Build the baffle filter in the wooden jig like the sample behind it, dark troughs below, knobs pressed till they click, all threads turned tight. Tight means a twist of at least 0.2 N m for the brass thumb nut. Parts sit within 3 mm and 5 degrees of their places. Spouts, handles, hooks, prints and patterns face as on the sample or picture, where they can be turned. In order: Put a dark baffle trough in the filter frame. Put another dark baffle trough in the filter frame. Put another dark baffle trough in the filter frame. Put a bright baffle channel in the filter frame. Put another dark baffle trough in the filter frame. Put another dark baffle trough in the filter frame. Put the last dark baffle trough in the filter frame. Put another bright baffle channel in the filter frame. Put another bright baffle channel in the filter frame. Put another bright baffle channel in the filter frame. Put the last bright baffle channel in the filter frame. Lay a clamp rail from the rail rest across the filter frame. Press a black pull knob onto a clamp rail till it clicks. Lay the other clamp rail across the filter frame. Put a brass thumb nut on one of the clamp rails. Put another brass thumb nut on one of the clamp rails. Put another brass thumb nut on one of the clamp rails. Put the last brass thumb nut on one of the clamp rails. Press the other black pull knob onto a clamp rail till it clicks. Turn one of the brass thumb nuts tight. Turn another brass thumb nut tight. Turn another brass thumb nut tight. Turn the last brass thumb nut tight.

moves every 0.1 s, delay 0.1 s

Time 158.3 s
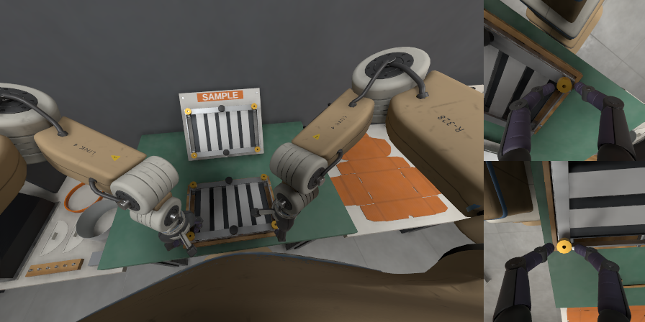C553 R529635287500600500497500600029t500477646i500523647e562536316 L460635278500600500427500432029t500523646i500477647e419540297

Rt500505500i500495500 Lt500496500i500505500
Rt500499500i500495500 Lt500496500i500505500
R500499499t500503499i500495498 L500499499t500499500i500502499
R500499499500503500500t500510496i500486494 L500500499500502500500t500494498i500511496
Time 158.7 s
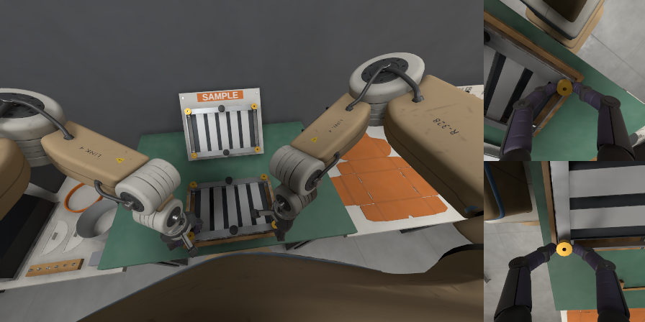C553 R529637287500600500497500600024t500479646i500519647e562538316 L461637278500600500427500432023t500520646i500481647e419542297

R500499498500516500500t500517493i500478490 L500500499500515500500t500487495i500520492
R500499498500532500500t500518493i500476489 L500499499500531500500t500483493i500525489
R500499499500546500500i500476489 L500499499500545500500
R500499499500556500500 L500499499500554500500t500483493i500524489e501493501
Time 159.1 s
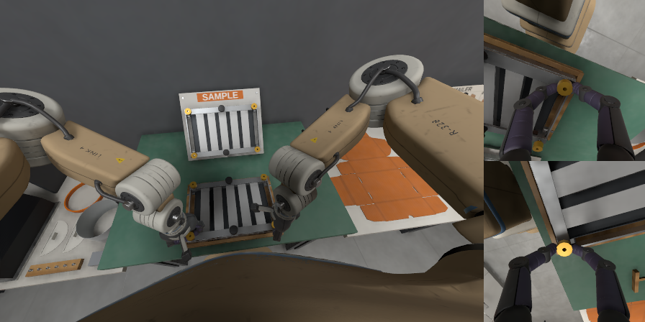C553 R529637287500600500520500598020t500482645i500518646e563539316 L461637278500600500414500448020t500519646i500483646e419541297

R500499499500561500500 L500499499500559500500
R500499499501561500500e502501501 L500499499500560500500
R500499499501560500500 L500498499500559500500
R500498499500562500500 L500498499500560500500
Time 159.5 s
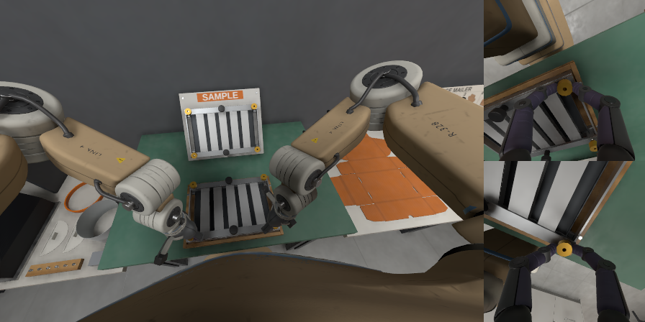C553 R529637287500600500590500543019t500482645i500518646e564541316 L460637278500600500407500536019t500519645i500483646e420539297

R500498499500562500500 L500499499500559501500
R500499499500563500500 L500499499501560501500e504493502
R500499499500562499500 L500499499501560500500
R500499499500562499500e500498501 L500499499500561500500
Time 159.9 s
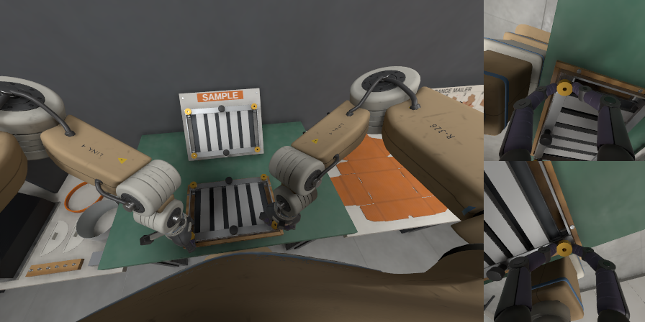C553 R529637287500600500591500458019t500482645i500518646e565543316 L460637278500600500465500594019t500519645i500483646e421538297

R501499499500560500500e497492500 L500499499500559500500
R501499499501561500500 L500498499500560500500
R501498499500562500500 L501498499500560500500
R500499499500563500500 L501499499500560500500e504493501
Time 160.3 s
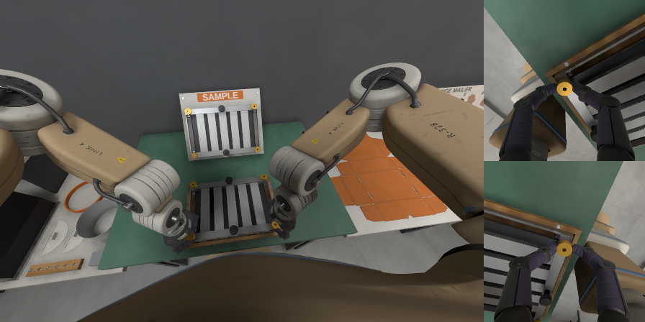C553 R529637287500600500527500404019t500482645i500518646e564542316 L460637278500600500546500589019t500519645i500483646e422536297

R501499499500562500500 L501499499500560500500
R501498499500561500500e501501499 L501498499500559500500
R501499499500562500500e497492500 L501499499500560500500
R500499499500561499500 L501499499500559500500
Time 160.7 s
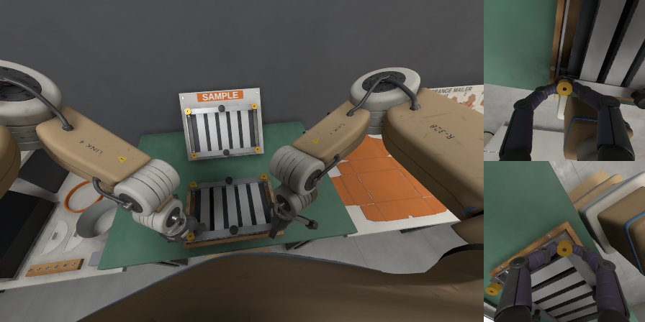C553 R529637287500600500443500418019t500482645i500518646e565544316 L460637278500600500597500523019t500519645i500483646e424533297

R500498499500560500500 L501498499500559500500
R501499498500562500500e504501501 L501499499500560500500
R501499498500561500500 L501499499500559500500
R500499499500560500500 L500499498500560500500
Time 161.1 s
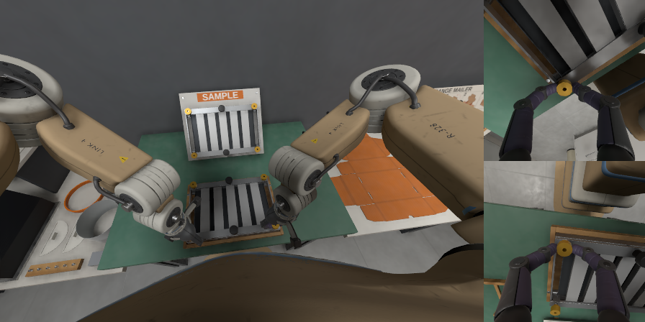C553 R529637287500600500400500491019t500482645i500518646e565543316 L460637278500600500582500443019t500519645i500483646e425531297

R500499499500552500500 L500499498500559500500e503492500
R500499499500544500500 L500498498500559500500
R500499498500526500500 L500499499500552500500
L500499499500542500500
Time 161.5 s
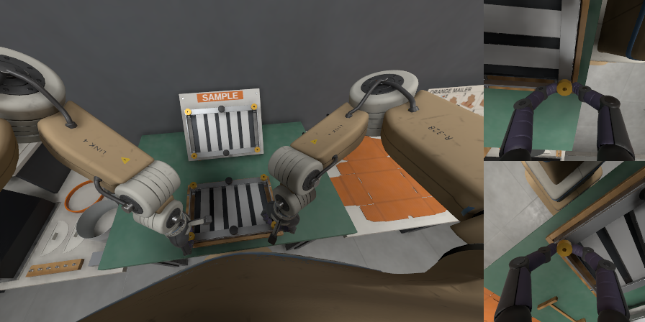C553 R529638287500600499414501551019t500482645i500518646e565545316 L460638278500600500524500403019t500519645i500483646e427529297

R500498499500502500500 L500498499500525500500
hold
hold
hold
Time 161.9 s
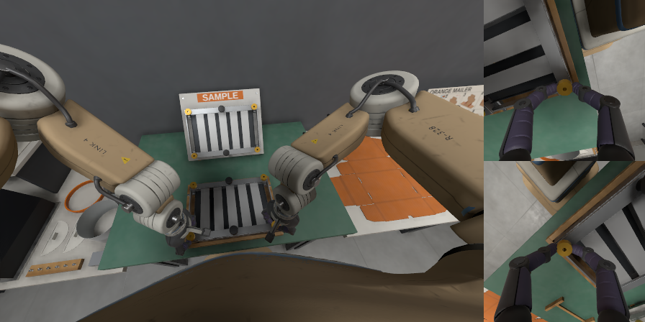C553 R529637287500600499419501559019t500482645i500518646e566545316 L460638278500600500483500401019t500519645i500483646e428529297

R500499498501499500500t500508497i500487496 Lt500492497i500513495
Rt500499500i500499500 L500499498500499500500t500499500i500501500
R500499499500497500500t500498500i500502500 L500499498500497500500t500502500i500498500
R500499499500493500500t500496500i500504500 L500499499500493500500t500504500i500496500
R500499499500482500500t500494500i500506500 L500499499500481500500t500506500i500494500
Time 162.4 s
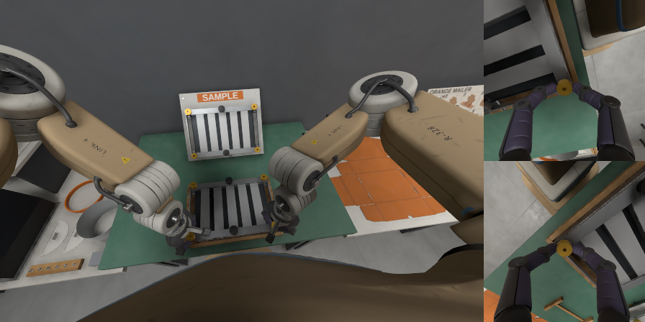C553 R529637287500600500418500558023t500480646i500520646e565545316 L460638278500600500485500401022t500520646i500481647e428529297

R500499499500468500500i500506500 L500499499500467500500t500506500i500493500
R500498499500455500500i500504500 L500499499500454500500t500503500i500496500
R500498499500447500500e499495501 L500499499500446500500e498503500
R500499499500442500500 L500499499500440500500
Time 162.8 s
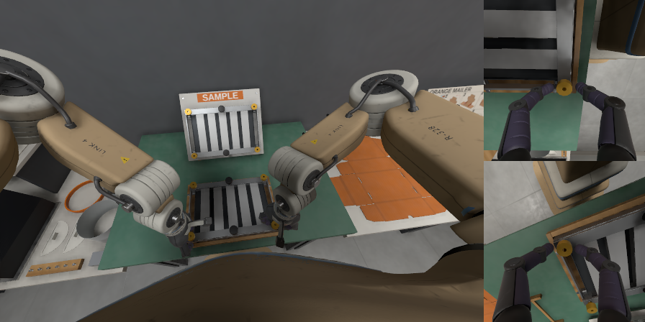C553 R529637287500600500402500521035t500474646i500525646e565544316 L460638278500600500527500404035t500527646i500474647e426530297

R501499499500440500500e499493501 L500498499500439500500
R500498498500441500500 L500498499500440500500
R500499498500440500500 L500499498501439500500
R500499498500441500500 L500499498501439500500
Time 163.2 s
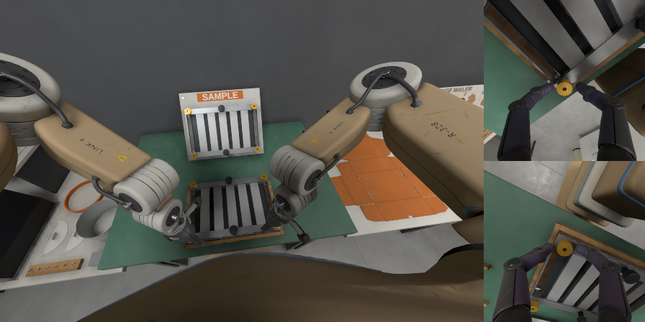C553 R529637287500600500419500442035t500474646i500526646e564541316 L460637278500600499590500456035t500527646i500474647e425531297

R500499499500442500500e498494500 L501499499500440500500e498505500
R500499499500441500500 L500499499500439500500
R500499499500440500500 L500499499500439500500
R500499499500440500500 L500499499500439500500
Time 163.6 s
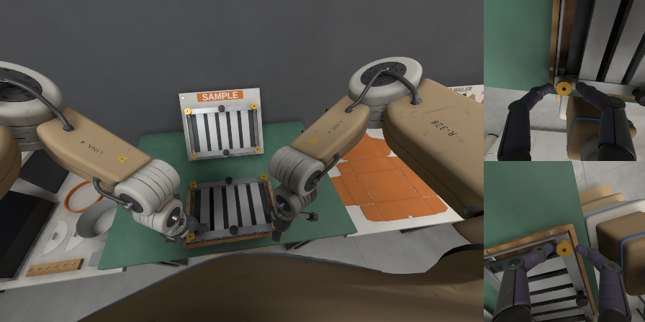C553 R529637287500600500489500401035t500474646i500526646e563540316 L460637278500600500592500539035t500527646i500474647e424534297

R500498499500440500500e498494500 L501499499500439500500e497502501
R500498499500440500500 L500499499500439500500
R500499499500441500500 L500499499501439500500
R500499499500442500500 L500499499500440500500
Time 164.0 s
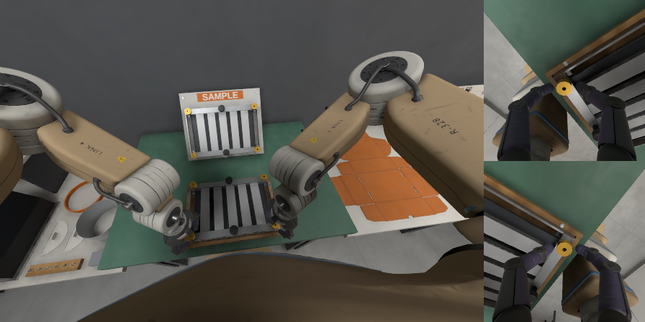C553 R529637287500600500567500426035t500474646i500526646e562538316 L461637278500600500529500596035t500527646i500474647e422535297

R500499499500442500500e498495500 L500498499500440500500
R500499499500441501500 L500499499500440500500
R501499499500440501500 L501499498500439500500e499504499
R501498499500440500500 L500499499500438500500
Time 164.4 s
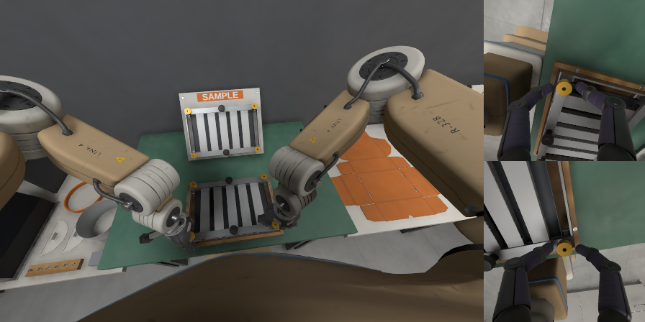C553 R529637287500600500600500499035t500474646i500526646e561536316 L460637278500600500448500585035t500527646i500474647e421538297

R500499499500441500500e496493500 L500499499500439500500
R500499499500441500500 L500499499500439500500
R500499499500442500500t500504500i500495500 L500499499500441500500t500496500i500505500
R500499499500441500500 L500499499500440500500e497503499
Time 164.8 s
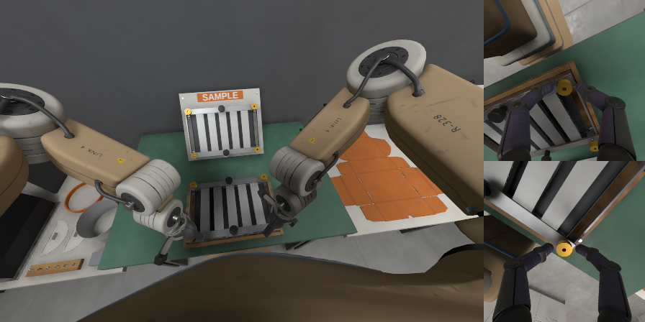C553 R529637287500600500567500574035t500474646i500526646e559534316 L460637278500600500401500515035t500527646i500474647e420540297

R500499499500442500500t500504500 L500499498500441500500t500496500i500505500
R500498499500449500500t500504500i500495500 L501498498500448500500t500496500i500505500
R500498498500459500500t500504500i500495500 L501498498500457500500t500496500i500505500
R500499499500476500500t500504500i500495500 L500499499501475500500t500496500i500505500
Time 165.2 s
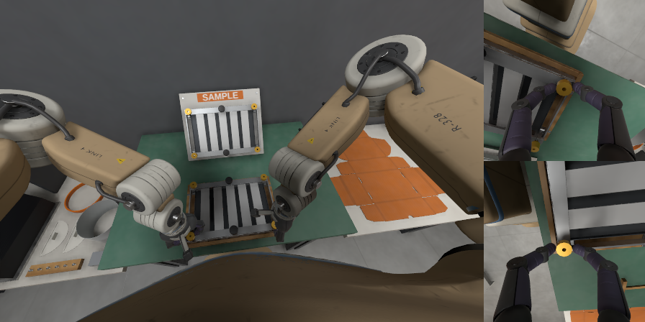C553 R529637287500600500493500600026t500479646i500521646e558533315 L461637278500600499421500438025t500522646i500480647e419542296

R500499499500494500500t500502500i500496499 L500499499501494500500t500501500i500501499
R500499499500514500500t500508497i500487495e502499500 L500499499500515500500t500494498i500511496
R500499499500531500500t500514494i500478490 L500499499500532500500t500488495i500520491e500494501
R500499499500546500500t500516493i500476489 L500499499500546500500t500483493i500526488
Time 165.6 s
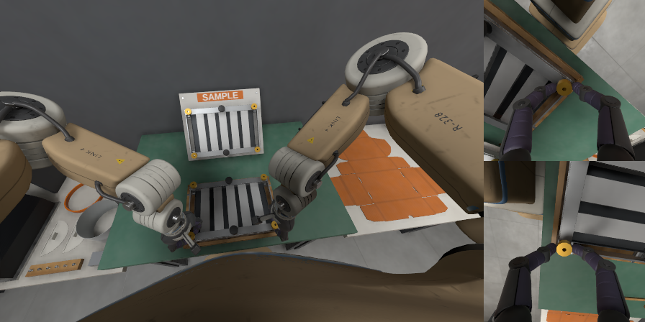C553 R529636287500600500480500598021t500480646i500518647e558531315 L461637278500600500430500428022t500520646i500481647e418542296

R500499499500556500500t500517493i500475489 L500498499500556500500i500525489
R501499498500561500500 L500499499500560501500
R501498499500560500500e505503502 L500498499500560501500
R500498499501561500500 L500498499500561500500
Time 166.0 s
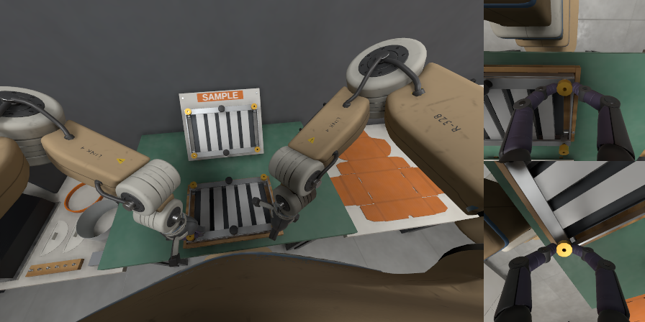C553 R529637287500600500541500591019t500482645i500517646e559534316 L460637278500600500402500483019t500519645i500483646e419541297

R500498499501561500500 L500498499500561500500e500493501
R500499499500561500500 L500498499500561500500
R500499499500561500500 L500499499500560500500
R500498499500561500500 L500499499500560500500e502492501
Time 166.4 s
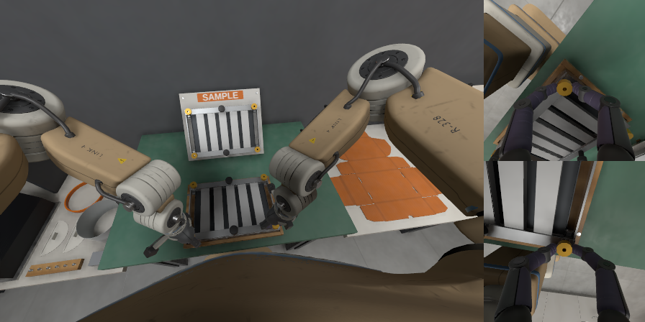C553 R529637287500600500598500517019t500482645i500517646e561536316 L460638278500600500430500571019t500519645i500483646e421539297

R500498499501561500500 L500498499500561500500
R500499499500561500500e503503500 L501498499500562500500
R500499499500560500500 L501499499500561500500
R500498499500560499500 L501498499500560500500
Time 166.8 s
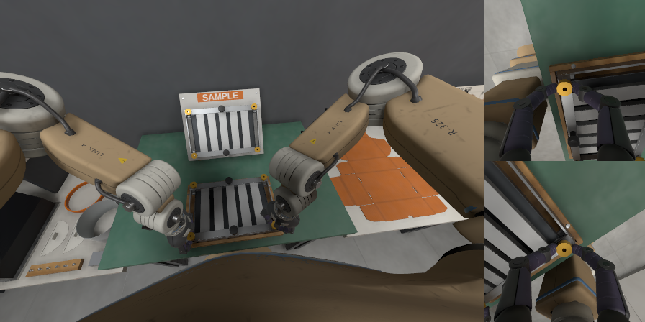C553 R529637287500600500583500445019t500482645i500517646e562538316 L460638278500600500498500600019t500519645i500483646e422536297

R500498499500560499500 L500498499500560500500
R500499499500561500500e503503500 L501499499500561500500
R500499499501561500500 L501498499500561500500
R500498499501560500500 L501498499500560500500e504492500
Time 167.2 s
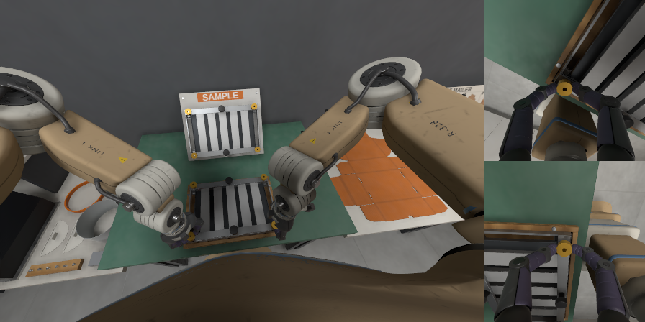C553 R529637287500600500502500400019t500482645i500518646e563540316 L460638278500600500581500558019t500519645i500483646e423535297

R500499499500562500500 L500498499500561500500
R501499499500561500500 L501498499500561500500
R501498499500561500500 L501499498500561500500
R500499499500561500500e504503500 L500499498500561500500e502493500
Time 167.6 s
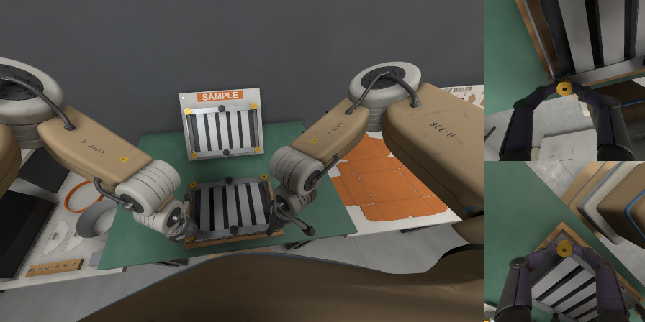C553 R529637287500600500426500433019t500482645i500518646e564542316 L460637278499600500597500477019t500518645i500483646e425532298

R500499499500562500500 L500498498500562500500
R501498499500561500500 L500498499500561500500
R501499499500560500500 L500499499499560500500
R500499499500553500500 L500498499499553500500
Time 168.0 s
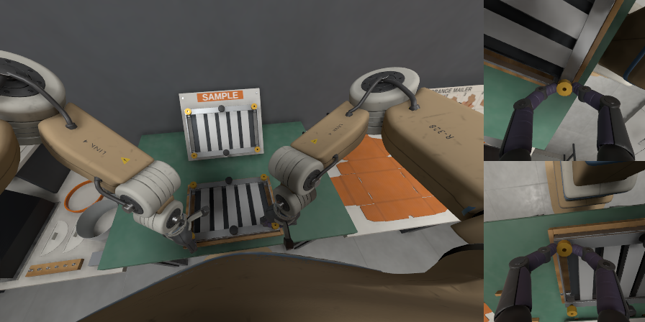C553 R529637287500600500401500513019t500482645i500518646e565544316 L460637278500600500545500411019t500518645i500483646e427530297

R500498499500542500500e501500500 L500498498500543500500e504494500
R500498499500525500500 L500499498500525500500
hold
L500498499
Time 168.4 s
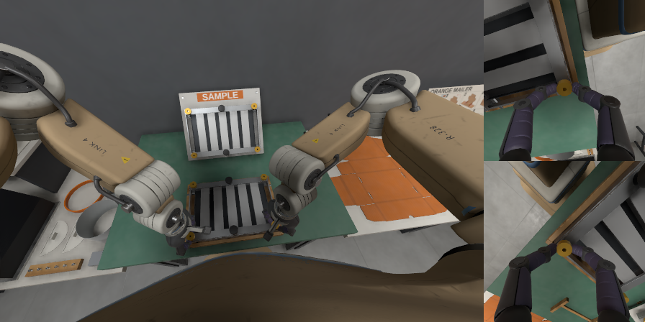C553 R529637287500600499426500567019t500482645i500518646e566544316 L460637278500600500487500401019t500518645i500483646e428528297

L500498499500500500500
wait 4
R501498499
hold
hold
Rt500508497i500487495 Lt500492497i500513495
R501498499501499499500t500499500i500499500 L500498498500499500500t500499500i500501500
R501498499501498499500t500498500i500502500 L500498498500497500500t500502500i500498500
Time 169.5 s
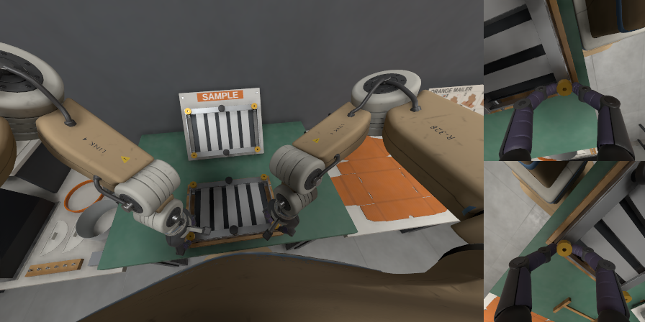C553 R529637287500600499426500568019t500482645i500518646e566544316 L461637278500600500486500401019t500519645i500483646e428528297

R500498499500494500500t500496500i500504500 L500499499500493500500t500504500i500496500
R500499499500481500500t500494500i500506500 L500499499500482500500t500506500i500494500
R500499499500467500500i500506500 L500499499500468500500i500494500
R500499499500454500500i500504500 L500499499501454500500i500496500
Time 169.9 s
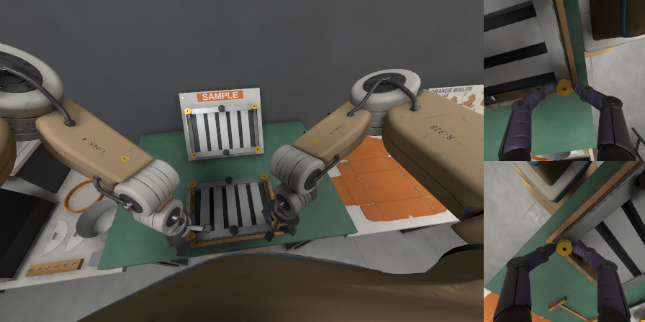C553 R529637287500600500419500558028t500477646i500522646e566544316 L460637278500600499498499400028t500523645i500478646e428528297

R500499498500446500500 L500499499501445500500
R500499498500440500500e500494501 L501499498500440500500e497504499
R500499499500439500500 L500499499500439500500t500501501
R500498499500440500500 L500499499500439500500
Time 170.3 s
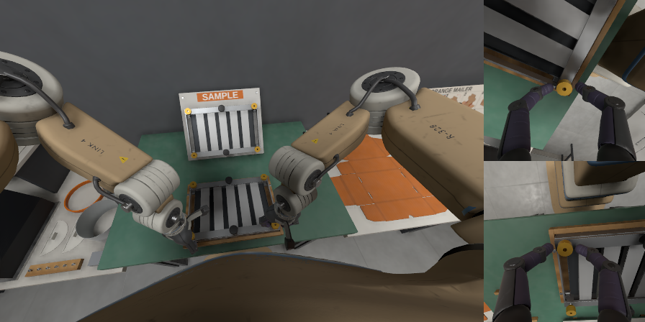C553 R529637287500600500401500489035t500474646i500526647e565543316 L460637278500600500565500424034t500526645i500474647e426531297

R500499499500439500500 L500499499500439500500
R500499499500439500500e497492500 L500498499501440500500e497504499
R500499499500440500500 L500499499501441500500
R500498498500440500500 L500499499500440500500
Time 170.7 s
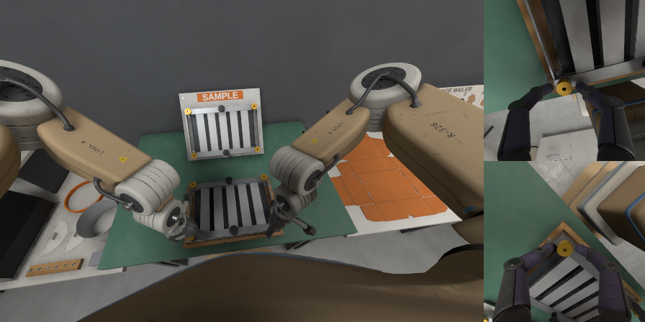C553 R529637287500600500443500418035t500474646i500526647e564541316 L460637278500600500600500500035t500527646i500474647e424533297

R500498498500439500500 L500499499500438500500
R500499499500441500500 L500499499500440500500e497502501
R500499499500440500500 L501499498500440500500
R500499499500441500500 L501499499500441500500
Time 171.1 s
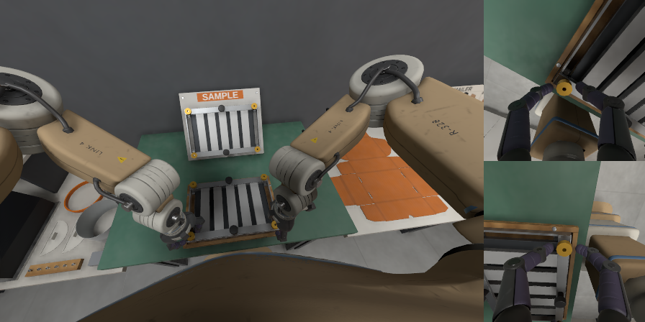C553 R529637287500600500525500403035t500474646i500526647e563539316 L460637278500600500565500576035t500527646i500474647e423535297

R500499499500440500500e498495500 L500499499500440500500
R500499499500440500500 L500498499501440500500
R500498499500439500500 L500498499500439500500
R500498498500440501500e499493500 L500499498500440500500
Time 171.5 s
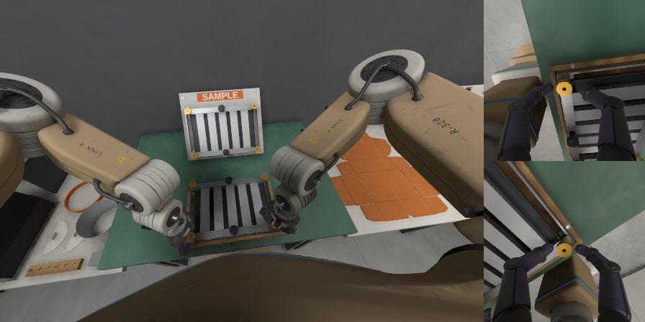C553 R529637287500600500589500455035t500474646i500526647e561537316 L461637278500600500486500599035t500527646i500474647e421537297

R500499499500439501500 L500499499500439500500
R500499499500439500500 L500499499500440500500e497503499
R501499499500439500500 L500499499500439500500
R501499499500441500500 L500499499500440500500
